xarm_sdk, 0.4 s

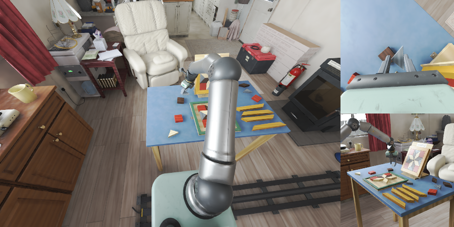R 698 -35 81, 19 17 -97, 68 -73 1, 37. Base. Camera 8 142 689, 62 -6 -78, -10 -99 0
arm.set_servo_cartesian([697.8, -35.4, 81.1, 179.7, -14.6, 43.1])
arm.set_gripper_position(286)
base.move(0.0, 0.0, 0.0)

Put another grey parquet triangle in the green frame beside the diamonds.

arm.set_servo_cartesian([637.7, -125.7, 80.6, 179.8, -14.1, 66.3])
arm.set_gripper_position(252)
base.move(0.0, -0.2, 0.0)
